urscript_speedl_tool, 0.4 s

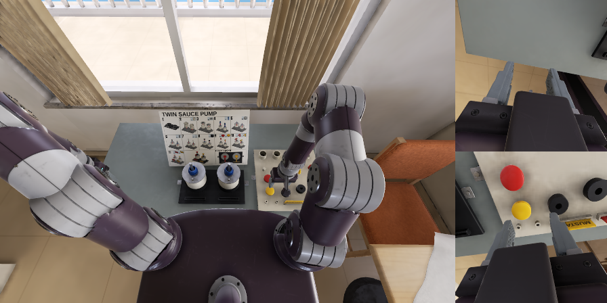R 228 770 304, 0 100 -1, 100 0 0, 58. L -465 651 264, 1 100 -1, 100 -1 2, 54. Base. Head 0 58. Camera 865, 0 85 53, 100 0 0

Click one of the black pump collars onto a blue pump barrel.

speedl(in_tool([-0.025, 0.120, 0.096, 0.00, 0.00, 0.00]), a=5) # right
rq_move(98) # right
speedl(in_tool([0.000, 0.002, -0.001, 0.00, 0.00, 0.00]), a=5) # left
rq_move(109) # left
set_base([0.000, 0.000, 0.000])
set_head([0.00, 0.00])
